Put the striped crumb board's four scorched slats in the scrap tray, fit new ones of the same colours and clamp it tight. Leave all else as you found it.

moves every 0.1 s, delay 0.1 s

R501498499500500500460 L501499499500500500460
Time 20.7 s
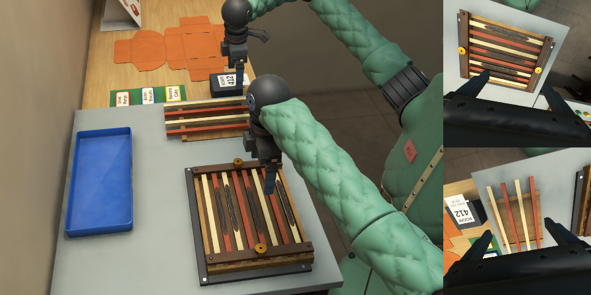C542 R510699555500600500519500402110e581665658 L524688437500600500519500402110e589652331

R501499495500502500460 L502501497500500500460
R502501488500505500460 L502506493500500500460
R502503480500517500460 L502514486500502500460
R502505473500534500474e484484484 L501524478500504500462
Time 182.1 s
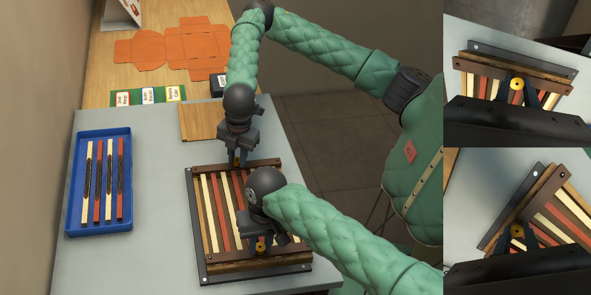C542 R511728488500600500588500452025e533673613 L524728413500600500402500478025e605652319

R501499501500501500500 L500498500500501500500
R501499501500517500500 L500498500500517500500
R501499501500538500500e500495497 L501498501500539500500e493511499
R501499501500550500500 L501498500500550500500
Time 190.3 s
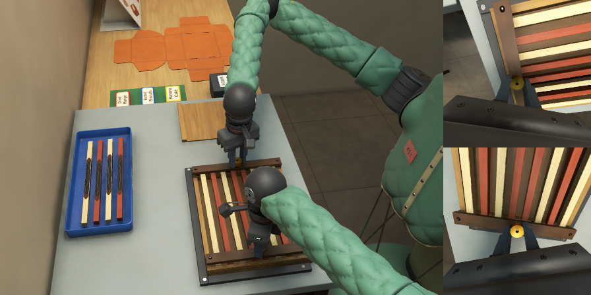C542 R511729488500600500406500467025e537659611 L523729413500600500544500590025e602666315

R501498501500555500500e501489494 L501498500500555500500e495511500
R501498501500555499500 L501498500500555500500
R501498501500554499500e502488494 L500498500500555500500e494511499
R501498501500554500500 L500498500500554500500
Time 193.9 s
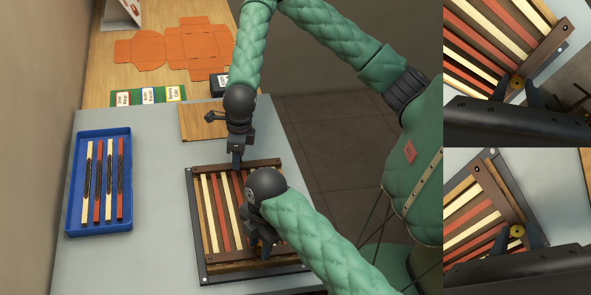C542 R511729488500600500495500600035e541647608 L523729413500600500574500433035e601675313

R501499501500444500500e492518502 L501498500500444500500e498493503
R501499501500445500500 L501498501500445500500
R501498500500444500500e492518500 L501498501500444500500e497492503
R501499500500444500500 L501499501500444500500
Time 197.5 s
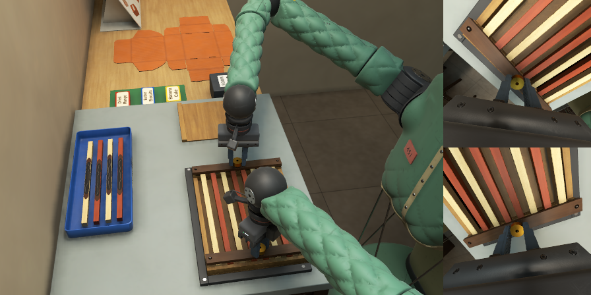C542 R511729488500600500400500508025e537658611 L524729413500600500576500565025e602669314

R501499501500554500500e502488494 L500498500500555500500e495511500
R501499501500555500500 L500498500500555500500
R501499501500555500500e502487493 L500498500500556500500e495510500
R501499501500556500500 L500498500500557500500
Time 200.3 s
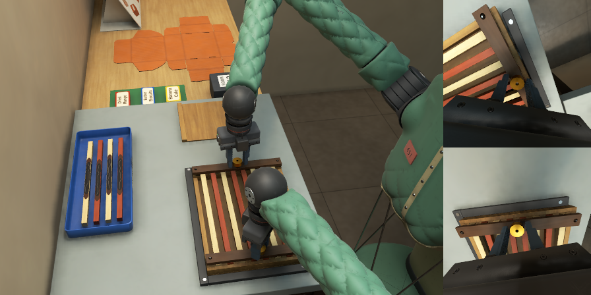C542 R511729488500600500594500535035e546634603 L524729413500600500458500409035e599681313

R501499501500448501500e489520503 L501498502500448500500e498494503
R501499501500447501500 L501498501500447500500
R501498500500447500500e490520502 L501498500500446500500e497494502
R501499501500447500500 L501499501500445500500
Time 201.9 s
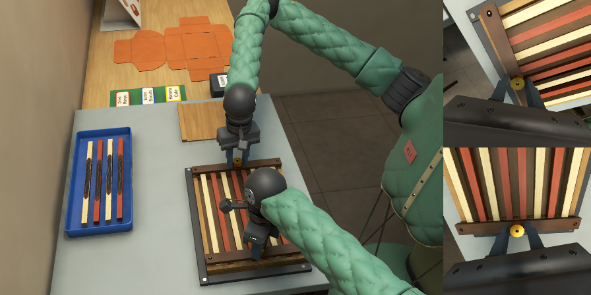C542 R511729488500600500409500458035e536662612 L523729413500600500531500595035e602667315

R501498500500447500500e494514498 L501498501500447500500e497491505
R501500500500448500500 L501499500500447500500
R501499500500447500500e495512499 L501498500500446500500
R501499501500447500500 L501499501500451500500
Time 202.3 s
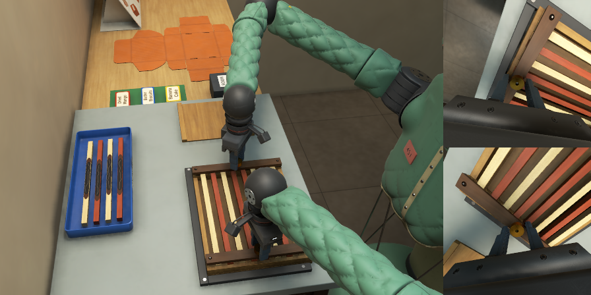C542 R511729488500600500467500406035e534667612 L523729413500600500453499588035e603662316

R501498501500446500500e495513499 L501498501499471500500
R501499501500444500500 L501498501
R501499500500444500500e495513499 L501499501500499500500
R501499500500450500480 L500499500500500500480
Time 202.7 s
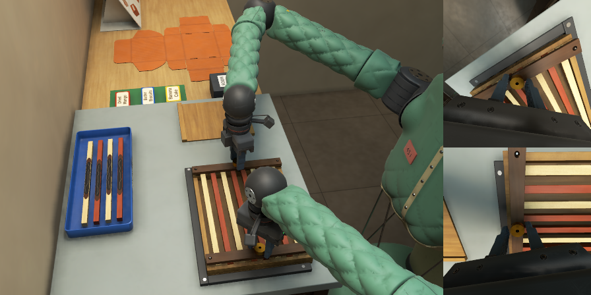C542 R511729489500600500556500417035e533673613 L523729413500600500418500558035e604660317

R501498500500469500500
hold
hold
hold
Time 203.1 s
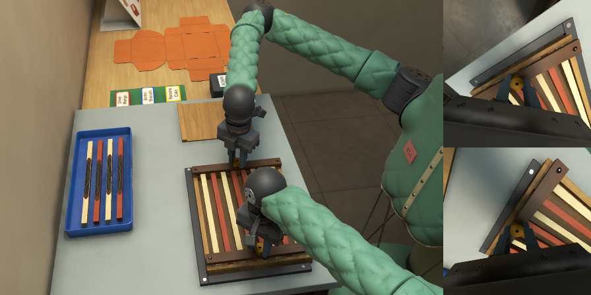C542 R511729488500600500582500443025e533675613 L523729413500600500418500557025e604660317

hold
R501499501500505501500 L501498501500506500500
R501499501500525501500e500496498 L501498501500524500500e495505501
R501499501500544500500 L501498501500542500500
R501499501500552500500e500492497 L501498501500550500500e494511499
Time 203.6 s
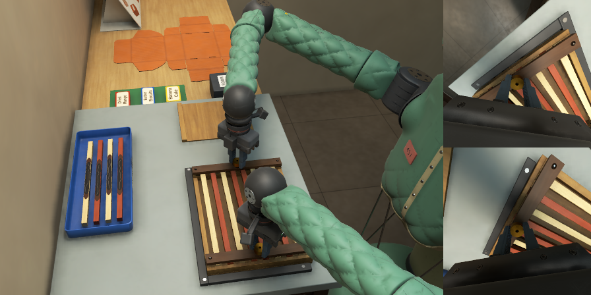C542 R511729488500600500572500430025e533673613 L523729413500600500429500570025e603661316

R501499501500553500500 L501498501500551500500
R501499501500553500500e500492497 L501498501500551500500e495511499
R501499501500554500500 L501498501500552500500
R501499501500553500500e501491496 L501498500500552500500e494511500
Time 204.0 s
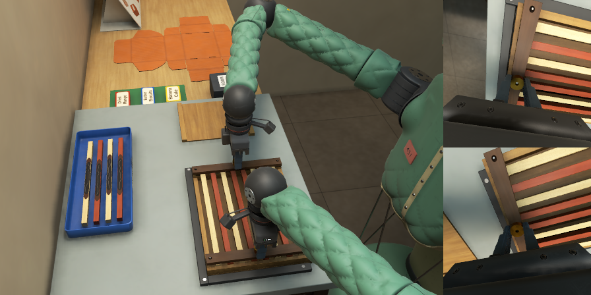C542 R511729488500600500500500400025e534669613 L523729413500600500498500600025e602665315

R501499501500553500500 L501498500500552500500
R501499501500553500500e500491496 L501498500500551500500e495512500
R501499501500554500500 L501498500500552500500
R501499501500553500500e500491495 L501498500500552500500e496509500
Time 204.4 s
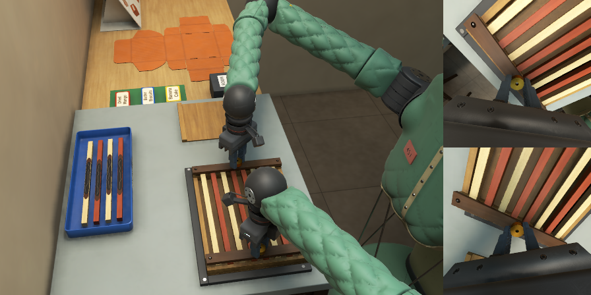C542 R511729488500600500427500431025e536664612 L523729413500600500570500572025e602669314

R501499501500555500500 L501498500500553500500
R501499501500557500500e501489494 L501498500500555500500
R501499501500556500500 L501498500500554500500
R501499501500556500500e501488494 L500498500500554500500e495509501
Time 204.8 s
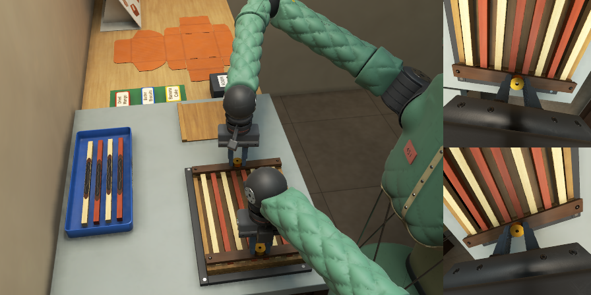C542 R511729488500600500400500508025e537658611 L524729414500600500600500499025e601673314

R501499501500556500500 L500498500500554500500
R501499501500555500500e502488493 L500498500500553500500e495509501
R501499501500556500500 L500498500500554500500
R501499501500555500500e502487493 L500498500500554500500e495509501
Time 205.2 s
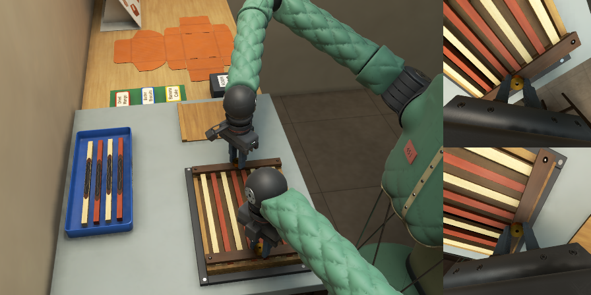C542 R511729488500600500449500586025e540650609 L524729413500600500559500420025e600678313

R500499501499555500500 L500498500500554500500
R500499501499556500500e503485492 L500498500500547500500
R500499501500557500500 L500498500500537501500
R500499501500556500500e504484491 L500498500500525501500
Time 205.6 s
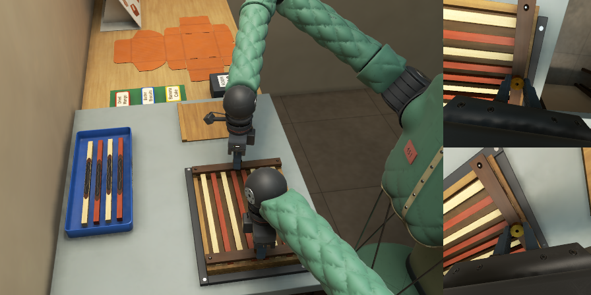C542 R511729488500600500521500598025e542645608 L524729413500600500496500400025e599680313

R500499501500557500500 L500498500500518500500e497501502
R500499501500543500500 L500498501500512500500
R500499501500525500500
R500499501500513500500
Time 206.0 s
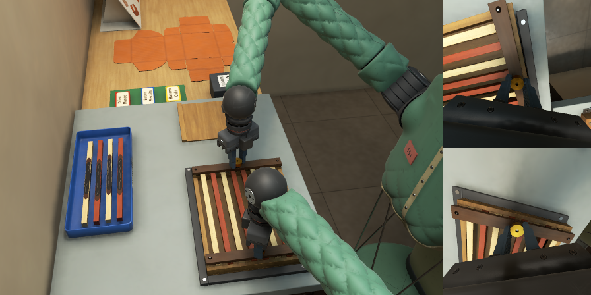C542 R511729488500600500583500556025e545637605 L524729413500600500469500405025e599680313

R501499501500509500500
R501499501500509500500
R501499501500510500500
R501499501500509500500
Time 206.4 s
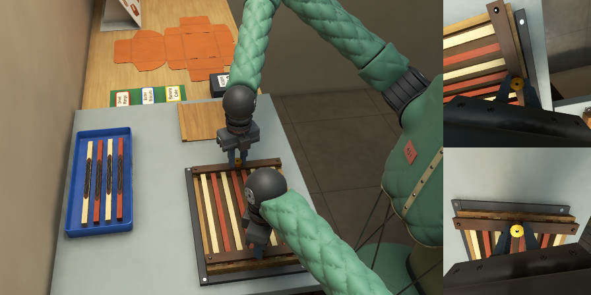C542 R511729488500600500592500540025e546635604 L524729413500600500468500405025e599680313

R501499501500507500500
R501499501500506500500
R501499501500505500500
R501499501500506500500
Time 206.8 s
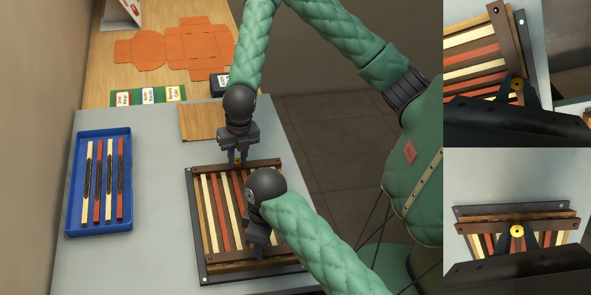C542 R511729488500600500595500533025e546635604 L524729413500600500467500405025e599680313

R501499501500506500500
hold
R501499501500503500500
hold
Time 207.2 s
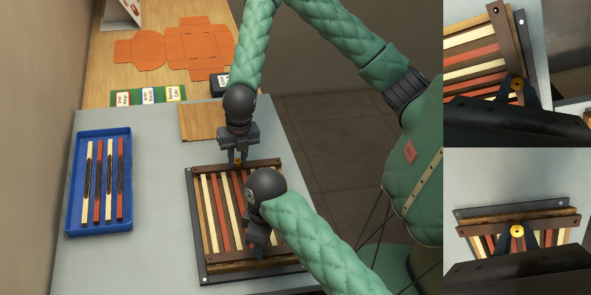C542 R511729488500600500596500528025e546634604 L524729413500600500467500406025e599680313

hold
L500498501500505501500
L500498501500511501500
R501499501500500500500 L501499501500500500500
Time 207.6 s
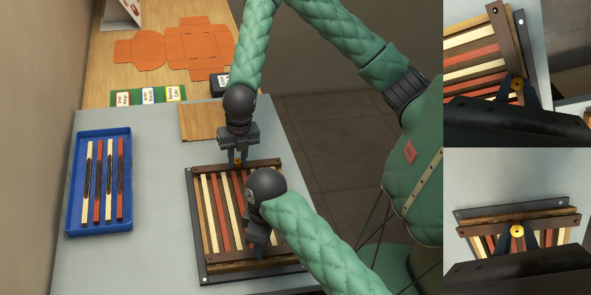C542 R511729488500600500596500527025e546634604 L524729413500600500463500407025e599681313

hold
hold
hold
hold
R501499501500500500519 L501499501500499500519
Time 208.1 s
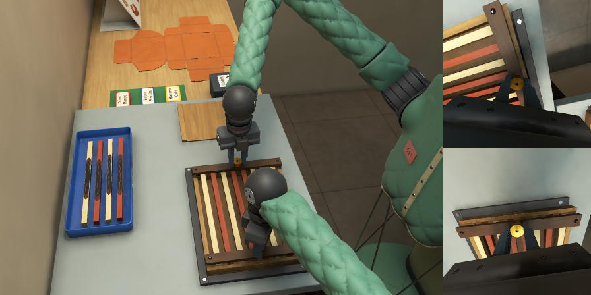C542 R511729488500600500596500527025e546634604 L524729413500600500464500407025e599681313

hold
hold
hold
hold
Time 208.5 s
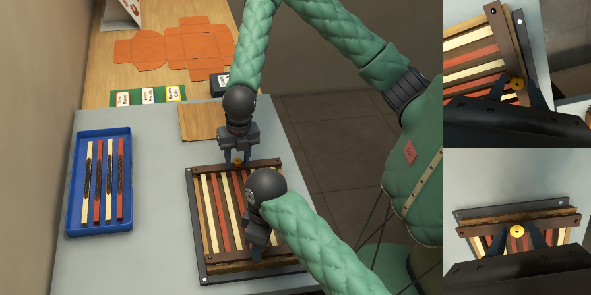C542 R511729488500600500596500527044e546634604 L524729413500600500464500407044e599681313

R501494501 L501493501
R501487501 L501486501
R501475501500495500500 L501473500500496500500
R501464503500487500500 L503459497500490500500e502482503
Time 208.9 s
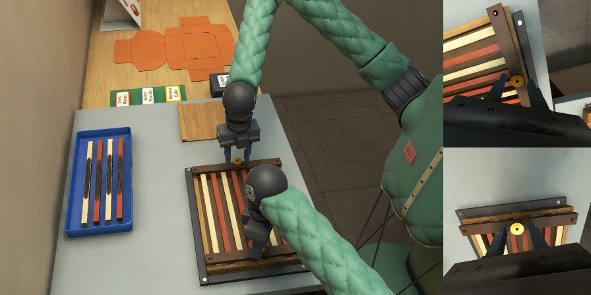C542 R511726489500600500596500528044e547634604 L524725413500600500465501406044e599680313

R501459507500478500500 L506449490499482500500e508477501
R502459512499470500500 L511444482499474500500e516479496
R502462517500466500500 L515448475500471500500e522482493
R502465522500465501500 L516457471500473500500
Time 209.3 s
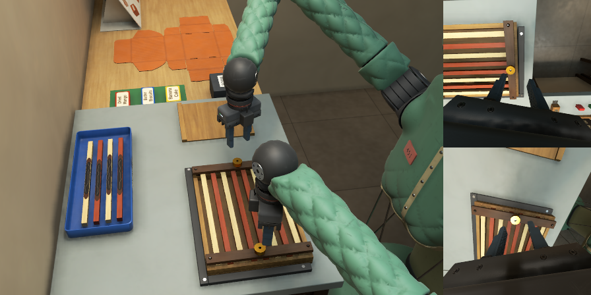C542 R512707493500600500576500566044e552634612 L528701406500600500501500400044e608669311

R502467525500464500500 L514468474500481500500
R502471528500465500500e508512521 L509480484500491500500
R502477525500473500500 L504490492499496500500
R502482519500485500500
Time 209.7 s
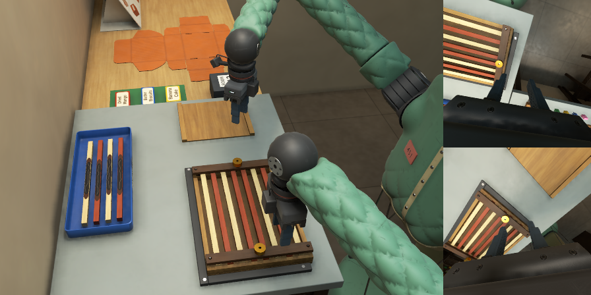C542 R513694504500600499535500594044e557638623 L532692397500600500520500402044e615667308

R501489510500494500500 L502498500
R501495504
hold
L501499501
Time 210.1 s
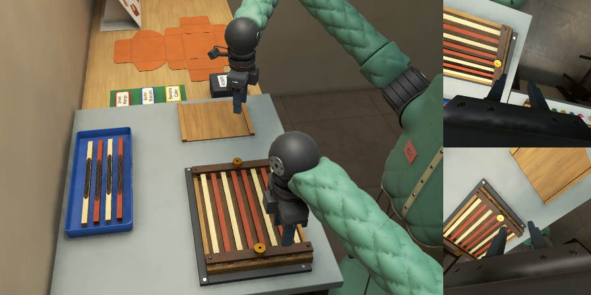C542 R513692507500600499530500595044e558639625 L532692397500600500521500402044e616667308

hold
hold
hold
hold
hold
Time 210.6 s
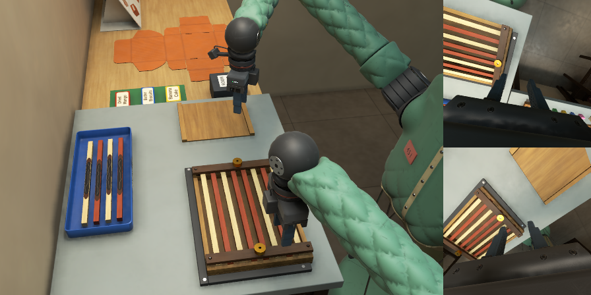C542 R513692507500600500530500595044e558639625 L532692397500600500520500402044e616667308

hold
hold
hold
hold
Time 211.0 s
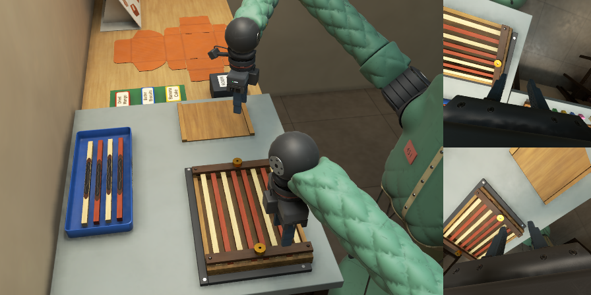C542 R513692507500600500530500595044e558639625 L532692397500600500520500402044e616667308

done
